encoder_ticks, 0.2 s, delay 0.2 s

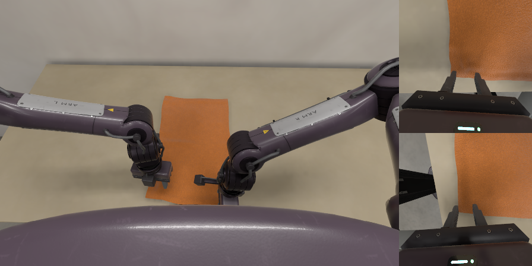R joints 82 26 -125 123 -54 -24 90, 250 -71 244, -5 10 -99, 100 -1 -5, 33. L joints 81 38 -117 117 -67 -12 159, 292 142 257, -16 1 -99, -13 -99 1, 44. Torso joints 886. Base. Head 0 60. Camera 122 1 900, 50 0 -87, 0 -100 0
2980,2349,626,3447,1438,1779,3066,33,2970,2480,719,3382,1290,1914,3861,44,886,0,0,2048,2048,2732

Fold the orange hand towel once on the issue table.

2987,2354,628,3453,1430,1788,3071,36,2999,2476,685,3414,1305,1895,3718,44,885,0,0,2048,2047,2733
